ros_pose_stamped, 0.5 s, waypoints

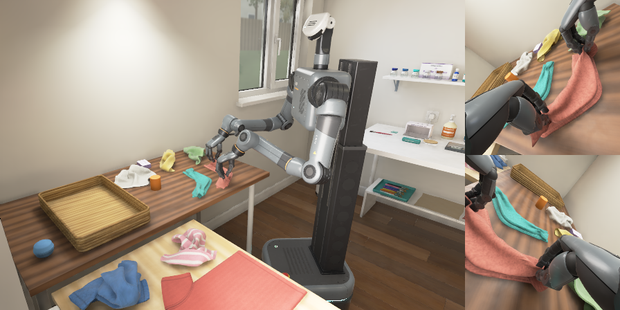R 511 -192 787, -1 0 -100, 93 38 -1, 0, tips 17 41 122, 24 55 124, 6 55 124, -13 50 121. L 458 10 788, 0 0 -100, -98 21 0, 0, tips 17 -42 122, 24 -56 124, 6 -56 124, -13 -51 121. Base. Camera 510 1284 1378, -6 -93 -36, -100 6 2
right_pose: {position: {x: 0.5114, y: -0.1920, z: 0.7870}, orientation: {x: -0.559, y: -0.829, z: 0.001, w: 0.005}}
right_gripper: {position: 0.0000}
right_thumb: {thumb_x: 0.0173, thumb_y: 0.0406, thumb_z: 0.1222}
right_index: {index_x: 0.0242, index_y: 0.0552, index_z: 0.1244}
right_middle: {middle_x: 0.0056, middle_y: 0.0545, middle_z: 0.1236}
right_ring: {ring_x: -0.0128, ring_y: 0.0502, ring_z: 0.1208}
left_pose: {position: {x: 0.4581, y: 0.0104, z: 0.7882}, orientation: {x: -0.627, y: 0.779, z: -0.002, w: 0.001}}
left_gripper: {position: 0.0000}
left_thumb: {thumb_x: 0.0168, thumb_y: -0.0416, thumb_z: 0.1221}
left_index: {index_x: 0.0243, index_y: -0.0560, index_z: 0.1244}
left_middle: {middle_x: 0.0056, middle_y: -0.0557, middle_z: 0.1239}
left_ring: {ring_x: -0.0129, ring_y: -0.0511, ring_z: 0.1212}
base: {forward: 0.0000, left: 0.0000, turn_left: 0.000}

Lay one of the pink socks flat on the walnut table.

right_pose: {position: {x: 0.5231, y: -0.1892, z: 0.7678}, orientation: {x: -0.559, y: -0.829, z: 0.000, w: 0.005}}
right_thumb: {thumb_x: 0.0193, thumb_y: 0.0541, thumb_z: 0.1169}
right_index: {index_x: 0.0233, index_y: 0.0458, index_z: 0.1210}
right_middle: {middle_x: 0.0056, middle_y: 0.0517, middle_z: 0.1226}
right_ring: {ring_x: -0.0129, ring_y: 0.0501, ring_z: 0.1208}
left_pose: {position: {x: 0.4700, y: 0.0126, z: 0.7700}, orientation: {x: -0.627, y: 0.779, z: -0.002, w: 0.001}}
left_thumb: {thumb_x: 0.0189, thumb_y: -0.0549, thumb_z: 0.1170}
left_index: {index_x: 0.0234, index_y: -0.0466, index_z: 0.1212}
left_middle: {middle_x: 0.0056, middle_y: -0.0523, middle_z: 0.1226}
left_ring: {ring_x: -0.0131, ring_y: -0.0517, ring_z: 0.1212}
